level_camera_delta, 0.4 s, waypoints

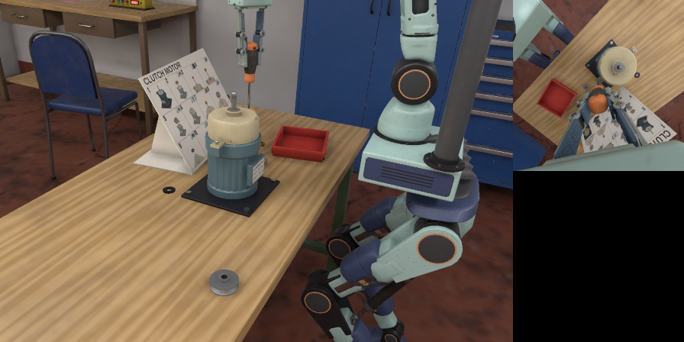R -5 262 1115, 2 100 -5, -79 -1 -61, 30. Base. Camera 606, 2 46 89, 100 -4 0

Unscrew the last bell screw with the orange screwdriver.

R501496500500593500470 B500500500
